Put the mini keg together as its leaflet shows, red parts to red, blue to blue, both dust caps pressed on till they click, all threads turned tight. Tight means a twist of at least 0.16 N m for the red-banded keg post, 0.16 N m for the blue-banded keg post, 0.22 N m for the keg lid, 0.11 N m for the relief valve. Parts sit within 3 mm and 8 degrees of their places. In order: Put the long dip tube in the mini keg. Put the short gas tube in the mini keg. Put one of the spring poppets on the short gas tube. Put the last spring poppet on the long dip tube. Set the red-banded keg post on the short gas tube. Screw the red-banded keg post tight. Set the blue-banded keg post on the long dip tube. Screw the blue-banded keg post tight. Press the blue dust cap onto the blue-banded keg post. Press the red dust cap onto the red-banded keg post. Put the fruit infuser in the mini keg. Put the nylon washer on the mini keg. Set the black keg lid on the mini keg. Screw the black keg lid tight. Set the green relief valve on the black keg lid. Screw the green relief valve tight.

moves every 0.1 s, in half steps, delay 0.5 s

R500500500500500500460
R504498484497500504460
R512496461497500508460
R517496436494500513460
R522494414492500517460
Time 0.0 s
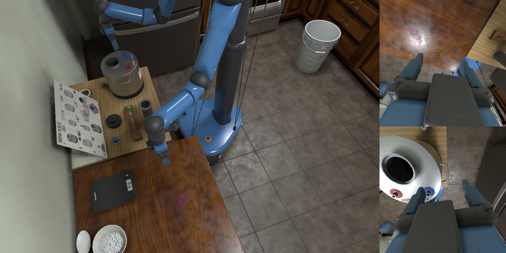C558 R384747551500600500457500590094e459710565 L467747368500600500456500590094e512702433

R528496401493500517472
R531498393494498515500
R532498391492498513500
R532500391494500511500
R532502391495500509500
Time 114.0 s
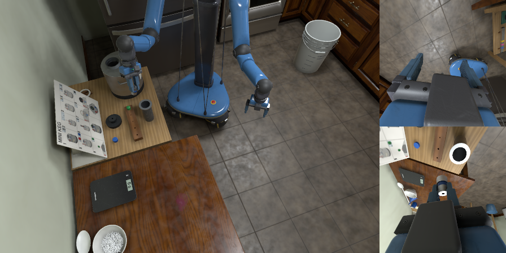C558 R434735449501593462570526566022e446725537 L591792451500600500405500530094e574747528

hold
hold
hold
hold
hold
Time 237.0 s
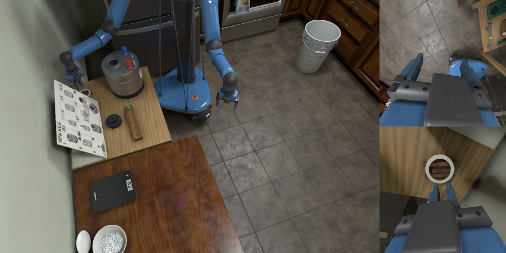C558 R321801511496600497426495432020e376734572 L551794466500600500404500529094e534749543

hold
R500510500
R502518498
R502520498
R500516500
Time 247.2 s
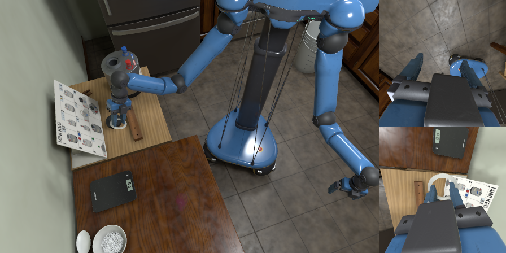C558 R413740409477592468426462444033e484731459 L677794335500600500404500529094e659749412

R454506607506502501500
R458506609508500501500
R462506610508500499500
R464506612508502497500
R468506613509502495500
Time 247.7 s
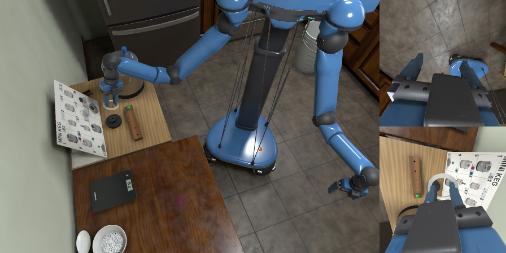C558 R398742438476593472426464444033e477731473 L677794335500600500404500529094e659749412

R474506613511500494500
R477506616511500492500
R483508617512500490500
R489510618514500488500
R495510617514500486500
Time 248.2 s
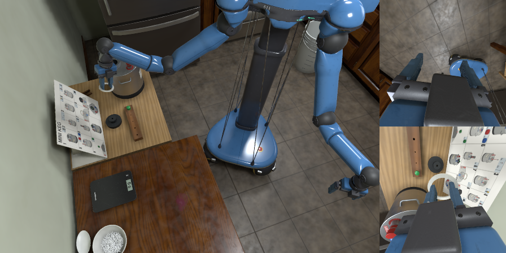C558 R388744469478595479425469442033e471726486 L677794335500600500404500529094e659749412

R498510613514500484500
R500512599512500486500
R502516583512500488500
R505520561509500491500
R504520541507500493500
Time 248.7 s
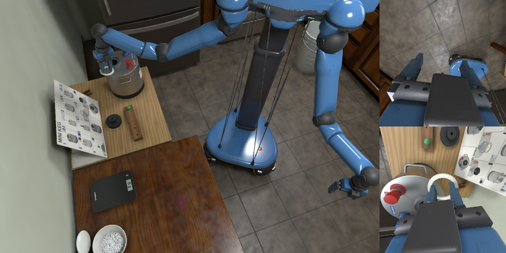C558 R383746501489599490422485439033e465715499 L677794335500600500404500529094e659749412

R501512518
R499502506
hold
hold
R504506501
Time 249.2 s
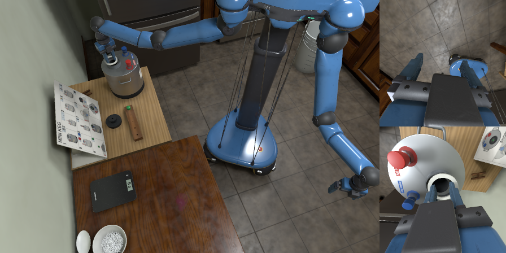C558 R384751521500600499422500438033e461705507 L677794335500600500404500529094e659749412

R506510501
R504514501
R500514500502500502500
R500514500
R500512500500500500500
hold
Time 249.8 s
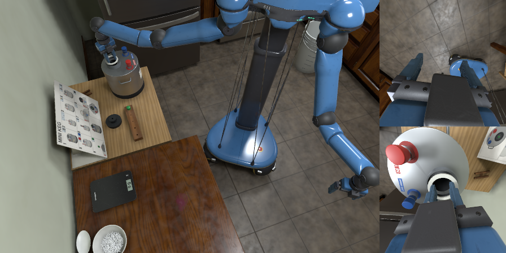C558 R384753522500600500422500438033e462706508 L677794335500600500404500529094e659749412

hold
hold
R500502500500500500490
hold
hold
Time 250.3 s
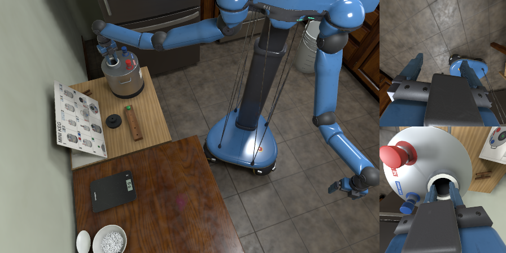C558 R384756522500600500422500438033e462708507 L677794335500600500404500529094e659749412

R500500500
hold
hold
R500488498500502500500
R501468494500504500500
R498460473500518502539
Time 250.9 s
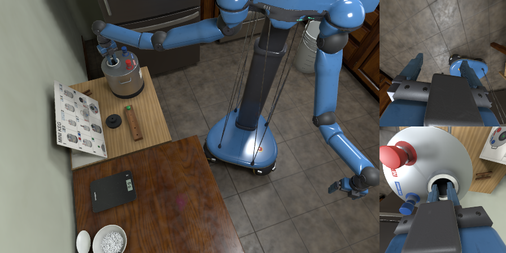C558 R384756522500600500422500438023e462708507 L677794335500600500404500529094e659749412

R495466439498544502500
R493482406497566504500
R490500389497580506500
R490522385493584509500
R491542392490586513500
R496562402488582514500
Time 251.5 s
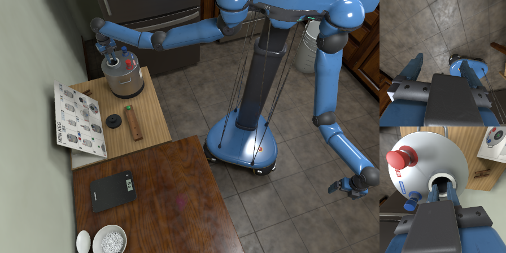C558 R384750518499600500415499447025e462708504 L677794335500600500404500529094e659749412

R497576411483578518500
R496584419481574518500
R495588421480570515500
R495588422478568515500
R497588425476566513500
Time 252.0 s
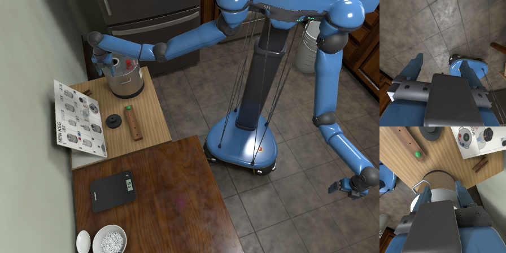C558 R382755488490599498403490521062e466719489 L677794335500600500404500529094e659749412

R498584433477558509500
R498576443479548507500
R498564459483536506500
R497552477489522505500
R499534490496510501500
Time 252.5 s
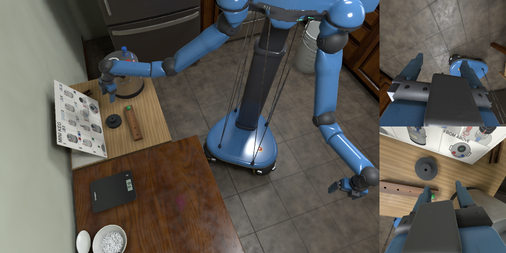C558 R381779466472596493440488579062e477732481 L677794335500600500404500529094e659749412

R501514496
hold
hold
R500514500
R500530498
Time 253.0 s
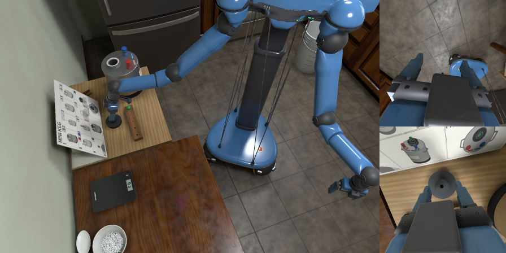C558 R381797454464593490472500596062e479734477 L677794335500600500404500529094e659749412

R498534498
R500528500
R502514500
R500502500
hold
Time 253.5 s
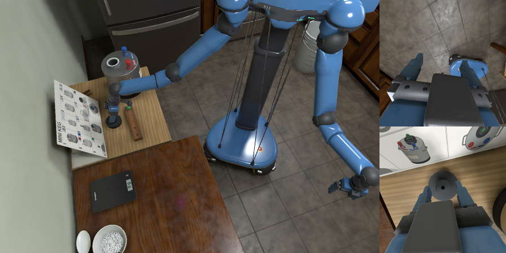C558 R381801453464593490472500596062e478733476 L677794335500600500404500529094e659749412

hold
R500500500500500500460
R500500500500500500460
R500500500500500500460
R502500502500500500460
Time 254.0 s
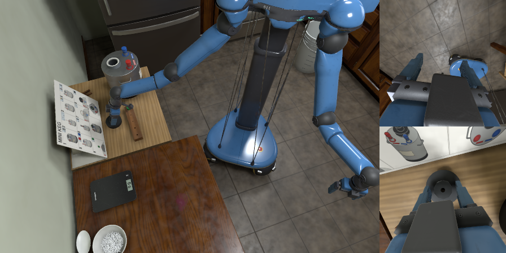C558 R380805453464593490472500596062e477732476 L677794335500600500404500529094e659749412

R502500502500500500490
R500500500500500502490
R500496500500500500490
R500476500
R499450504
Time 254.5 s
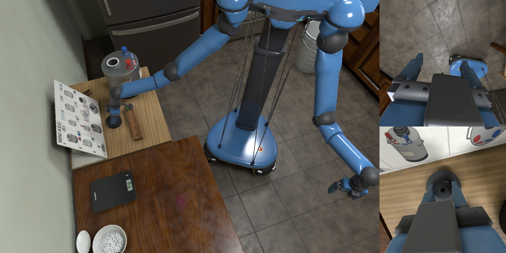C558 R381805453464593490472500596042e477732476 L677794335500600500404500529094e659749412

R500424514
R500404526
R503396539
R501394547
R501394553
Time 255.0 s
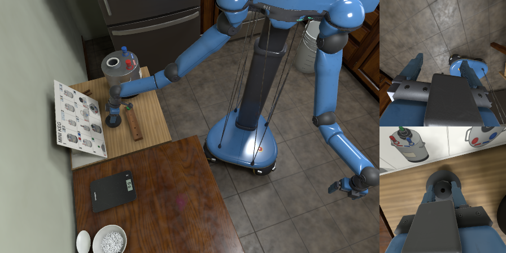C558 R381800453464593490472500596042e479734477 L677794335500600500404500529094e659749412

R502396557
R503398563500500500500
R504402569
R505410576
R506416584
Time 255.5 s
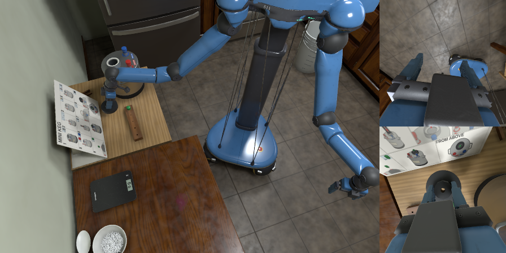C558 R381773464464593490472500596042e479735482 L677794335500600500404500529094e659749412

R506432596500500502500
R507450606
R506470612
R504486612
R504502600500500498500
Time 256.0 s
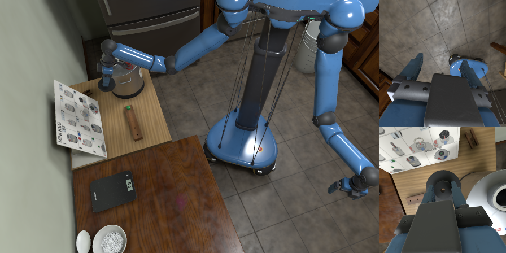C558 R382747483464593490472500596042e474730491 L677794335500600500404500529094e659749412

R504512583
R504518559
R503522539
R501516518
hold
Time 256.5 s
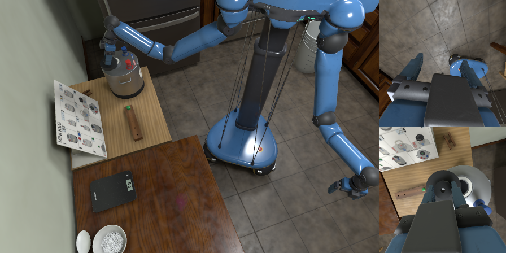C558 R384740513464592489472500596042e473727506 L677794335500600500404500529094e659749412

hold
hold
R500500500
R500504500
R500508500
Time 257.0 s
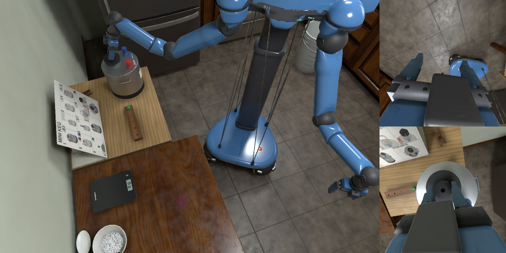C558 R384745522464593490472500596042e474727510 L677794335500600500404500529094e659749412

R498510500
R500510500
R500510500
R500510500
R502508500
R502506500
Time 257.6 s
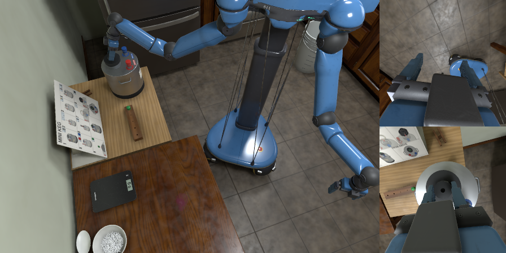C558 R384746522464593490472500596042e474727510 L677794335500600500404500529094e659749412

hold
hold
R500498500
hold
hold
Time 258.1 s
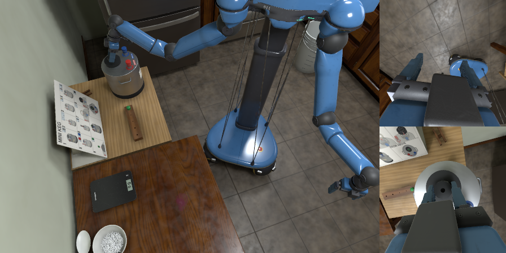C558 R384749522464593490472500596042e475728510 L677794335500600500404500529094e659749412

hold
R500500500500500500512
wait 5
R502500502506484499500
R502502502521448495500
R502502502534416491500
R502500502534404489500
R502502502532402488500
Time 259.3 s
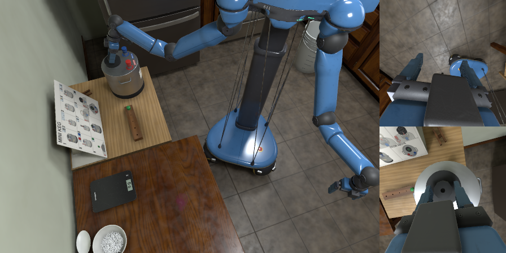C558 R384749522464593490472500596054e475728510 L677794335500600500404500529094e659749412

R502504502528400488500
R501504504524398487500
R499502504520398487500
R500500502516398486500
R502500498512398484500
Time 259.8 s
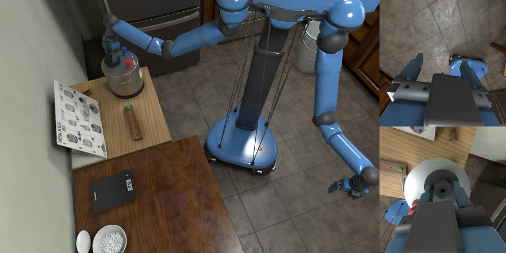C558 R384749522476597492420485558054e469721509 L677794335500600500404500529094e659749412

R502498498510398485500
R502498498505398495500
R502500500502414500460
R500500500500454500460
R498498500500488500460
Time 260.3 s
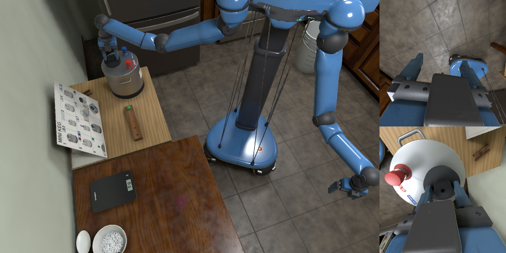C558 R384750523494600498407494464054e463709508 L677794335500600500404500529094e659749412

hold
R502500500500500500460
R502500500500500500490
R502500500500518500490
R502500500500564500490
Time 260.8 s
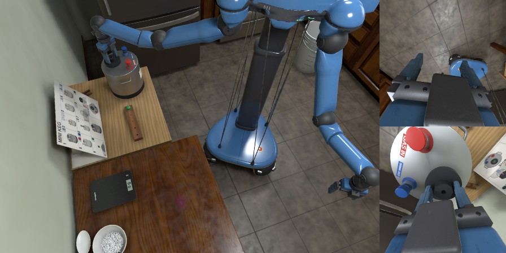C558 R385750522500600500452500412051e462706508 L677794335500600500404500529094e659749412

R502502500500602500500
R502502500500614500500
R502502500500616500500
R502502500500616500500
R502502500500616500500
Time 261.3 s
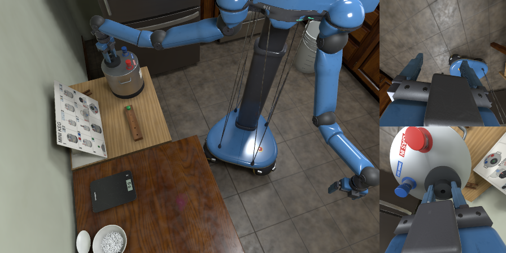C558 R384750522500600500442500419042e462706508 L677794335500600500404500529094e659749412

R502502500500616500500
R502502500500616500500
R502502500498616500500
R500502500498616500500
R500502500500616500500
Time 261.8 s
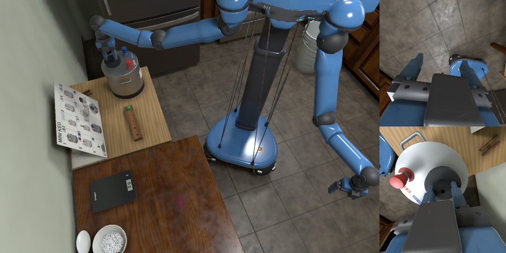C558 R384750522500600500401500514042e462707507 L677794335500600500404500529094e659749412

R500502500500616500500
R500502502498616500500
R500500502498616500500
R500500502498616500500
R500500502498616500500
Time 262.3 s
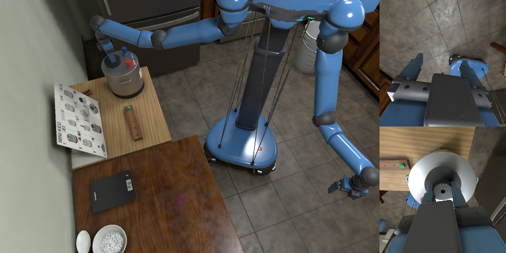C558 R385750522500600500468500595042e462707507 L677794335500600500404500529094e659749412

R502500502498616500500
R502500502498616500500
R502500502498616500500
R502500502500616500500
R502500502500616500500
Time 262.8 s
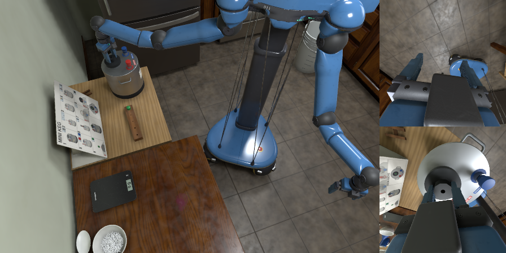C558 R385750522500600500571500571042e462706507 L677794335500600500404500529094e659749412

R502500502500614500500
R502500502500614500500
R502500502500616500500
R502500502500616500500
R502500502500598500500
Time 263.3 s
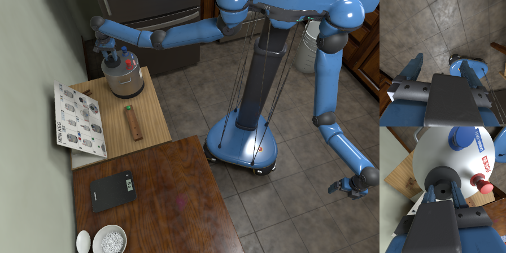C558 R384750522500600500595500468042e462706507 L677794335500600500404500529094e659749412

R502500502500552500500
R502500502500516500500
hold
hold
R502500502500498500512
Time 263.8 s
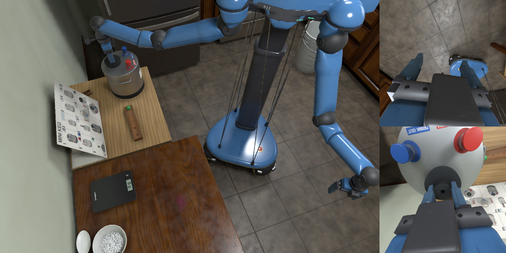C558 R384750522500600500516500401042e462707508 L677794335500600500404500529094e659749412

hold
hold
hold
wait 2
R500500500500482500500
R500500498500438500500
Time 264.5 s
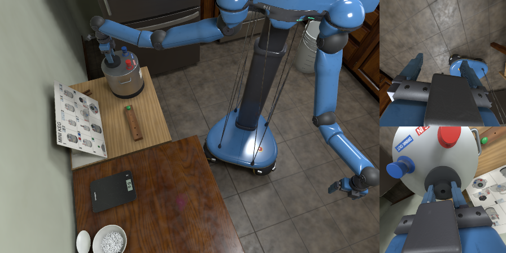C558 R384750522500600500502500400042e462706508 L677794335500600500404500529094e659749412

R500498498500402500500
R500498500500390500500
R500498502500388500500
R500500500500388500500
R500500500500388500500
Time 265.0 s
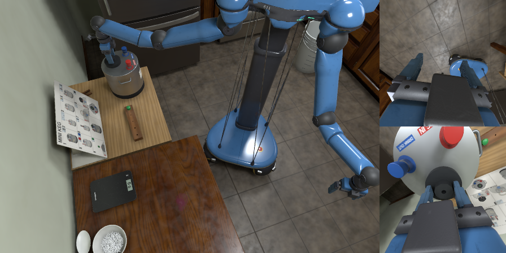C558 R385751523500600500514500401054e462707508 L677794335500600500404500529094e659749412

R500500500500388500500
R500500500500388500500
R502500500500388500500
R502498500500390500500
R500498500500390500500
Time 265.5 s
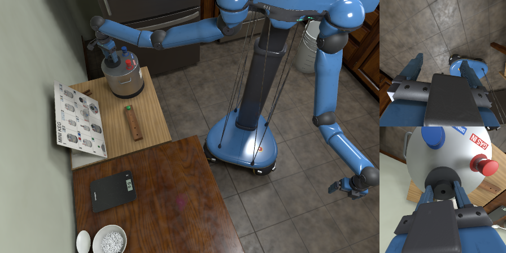C558 R385750522500600500593500463054e462707507 L677794335500600500404500529094e659749412

R500500500500388500500
R500500500500388500500
R500500500500388500500
R500500502500388500500
R500500502500388500500
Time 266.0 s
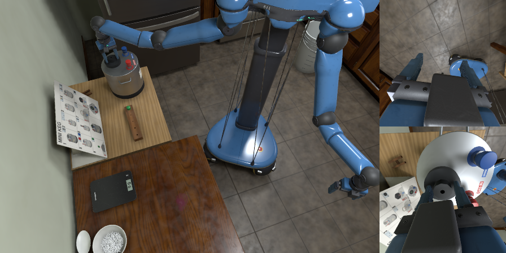C558 R385750522500600500577500564054e462707507 L677794335500600500404500529094e659749412

R500498500500388500500
R500498500500388500500
R500500500500388500500
R502500500500390500500
R502500500500390500500
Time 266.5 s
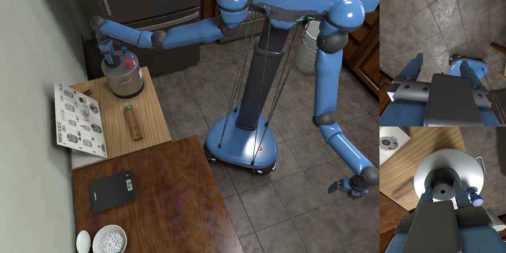C558 R385751522500600500481500598054e462707508 L677794335500600500404500529094e659749412

R500500500500406500460
R500498500500450500460
R500498500500486502460
hold
R502500500500500500460
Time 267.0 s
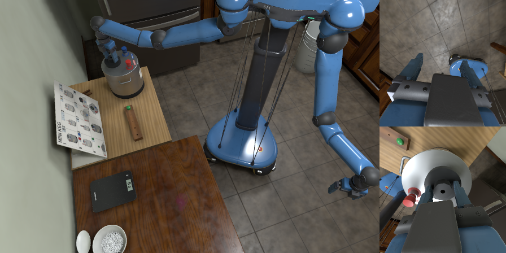C558 R385751522500600499405500531054e462707508 L677794335500600500404500529094e659749412

R502500500500500500490
R502500500500518500490
R502500500500562500490
R502500500500598498500
R502500500500610498500
